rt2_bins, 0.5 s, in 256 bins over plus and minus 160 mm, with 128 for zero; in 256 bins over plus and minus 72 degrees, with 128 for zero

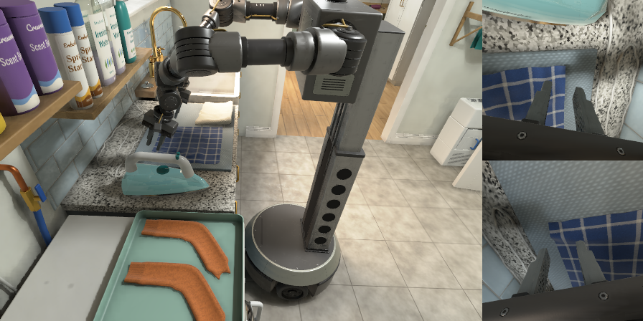R 645 -39 87, 31 19 -93, -95 -2 -32, 37. L 644 199 84, 35 2 -93, 92 -16 35, 30. Base. Camera 300 1041 681, 2 -80 -61, -100 -6 5

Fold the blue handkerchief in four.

0 63 116 144 127 158 130 153 106 127 137 147 144 59 186 128 128 128
